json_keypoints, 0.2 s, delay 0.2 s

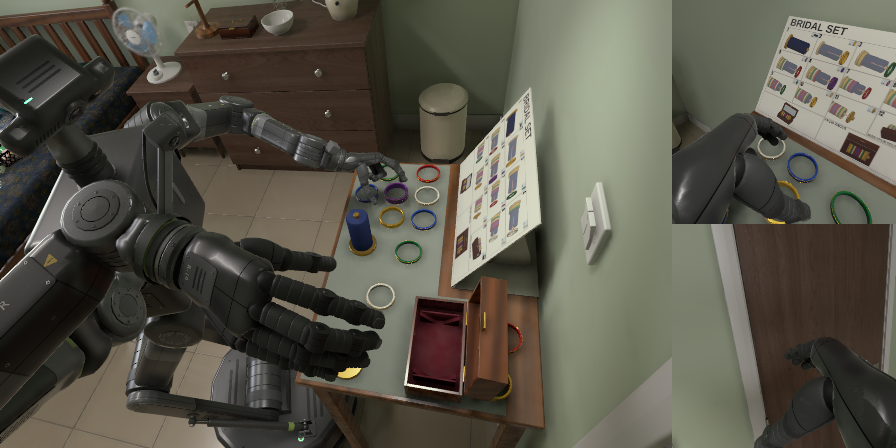R 396 -362 594, 83 1 -56, 30 -85 43, 96, tips 15 -12 123, 21 106 124, 4 106 125, -13 107 122, -28 104 102. L 492 202 118, 41 -55 -72, -84 -53 -7, 84, tips 15 3 125, 23 -96 126, 6 -97 125, -10 -40 66, -21 -39 60. Camera 430 -557 915, -8 64 -76, 98 -9 -18
{"right": {"points": [296.3, -362.9, 660.3, 378.6, -312.6, 568.4, 413.4, -411.1, 618.7], "thumb": [14.9, -12.0, 123.1], "index": [21.1, 105.6, 124.2], "middle": [3.9, 106.3, 125.3], "ring": [-12.6, 106.7, 121.6], "little": [-28.2, 104.3, 102.2]}, "left": {"points": [442.3, 268.0, 205.4, 448.0, 174.0, 114.7, 535.5, 229.5, 122.1], "thumb": [15.0, 2.7, 124.5], "index": [23.4, -95.9, 125.7], "middle": [6.0, -96.5, 125.3], "ring": [-9.9, -40.1, 66.1], "little": [-20.8, -39.2, 59.7]}}

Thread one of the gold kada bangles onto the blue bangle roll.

{"right": {"points": [296.6, -363.1, 660.3, 378.8, -312.7, 568.4, 413.6, -411.3, 618.6]}, "left": {"points": [443.8, 270.2, 139.6, 447.4, 177.2, 47.7, 536.2, 230.5, 56.0], "thumb": [15.1, 3.2, 124.8], "index": [22.9, -96.4, 125.4], "middle": [6.0, -96.6, 125.2], "ring": [-10.1, -40.9, 66.1], "little": [-20.4, -39.2, 59.7]}}
